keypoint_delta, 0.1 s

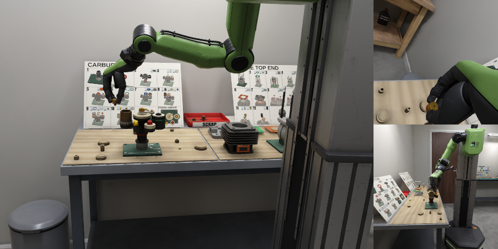R -220 223 1064, -2 100 7, -84 -5 54, 9, tips 15 33 124, 24 58 126, 7 57 125, -10 43 55. Base. Camera 414, 1 27 96, 100 -4 0

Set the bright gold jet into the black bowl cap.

R557494523486499505502499497t501510497i498494498m500495498r499499500 B500500500
